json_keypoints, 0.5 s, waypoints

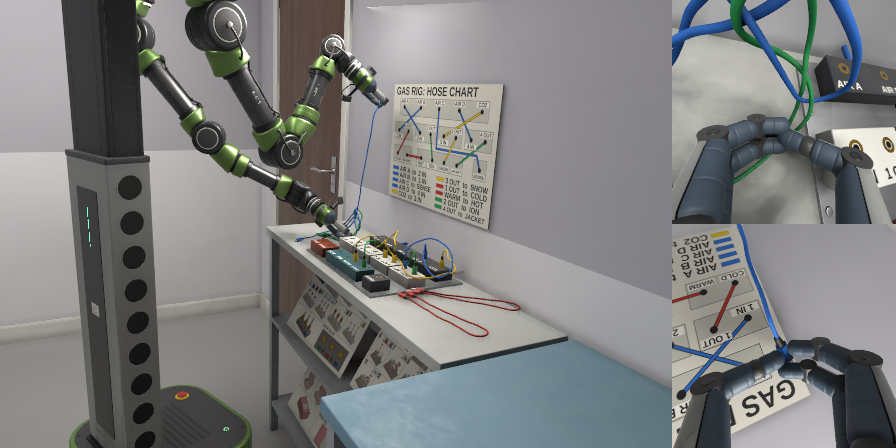R 632 -334 1310, 82 -4 -57, 27 91 32, 0, tips 0 -8 131, 12 12 131, -12 1 129. L 553 -289 864, 51 -52 -68, -51 -82 24, 0, tips 0 3 128, 12 -4 130, -12 -3 129. Base. Camera -721 -1387 1334, 72 65 -24, 68 -73 3
{"right": {"points": [532.9, -328.7, 1378.1, 629.1, -342.8, 1307.0, 634.4, -324.6, 1313.4], "thumb": [0.0, -8.2, 131.2], "index": [11.5, 11.7, 131.3], "middle": [-11.5, 0.6, 128.5]}, "left": {"points": [491.0, -227.0, 945.8, 547.5, -297.5, 866.2, 557.8, -281.0, 861.4], "thumb": [0.0, 2.7, 127.8], "index": [11.5, -3.7, 129.7], "middle": [-11.5, -3.0, 129.3]}, "base": [0.0, 0.0, 0.000]}

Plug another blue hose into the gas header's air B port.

{"right": {"points": [533.2, -327.8, 1413.3, 632.9, -343.8, 1347.8, 637.8, -325.0, 1353.8], "thumb": [0.0, 0.8, 125.2], "index": [11.5, -4.2, 120.1], "middle": [-11.5, -2.4, 126.0]}, "left": {"points": [490.3, -226.6, 944.2, 546.6, -297.2, 864.6, 557.1, -280.4, 859.7], "thumb": [0.0, -2.1, 124.7], "index": [11.5, -0.3, 127.9], "middle": [-11.5, -0.2, 128.1]}}
